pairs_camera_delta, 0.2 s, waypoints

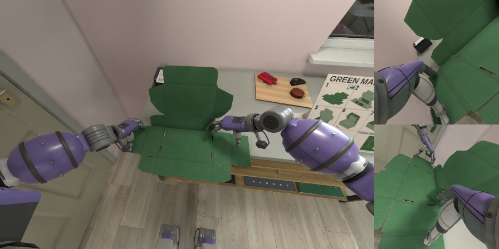R 161 53 601, -2 55 83, -84 -46 29, 96, tips 15 -12 123, 24 106 124, 6 104 126, -10 40 66. L -229 58 654, 1 51 86, -28 83 -49, 96, tips 12 19 118, 24 -106 124, 7 -106 125, -10 -40 66. Base. Head 5 55. Camera 1382, 0 -57 -82

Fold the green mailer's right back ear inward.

R: position x=-22 y=+0 z=+6 rotation rx=+2.3 ry=+3.4 rz=+5.2 thumb thumb_x=+0 thumb_y=+0 thumb_z=+0 index index_x=+0 index_y=-1 index_z=+0 middle middle_x=+1 middle_y=+3 middle_z=+0 ring ring_x=+0 ring_y=+0 ring_z=+0 | L: position x=-1 y=+19 z=+15 rotation rx=-2.9 ry=+0.1 rz=+0.6 thumb thumb_x=+1 thumb_y=-3 thumb_z=+2 index index_x=+0 index_y=+0 index_z=+0 middle middle_x=+2 middle_y=-4 middle_z=+1 ring ring_x=+0 ring_y=+0 ring_z=+0 | head pan=-0.2 tilt=+0.0
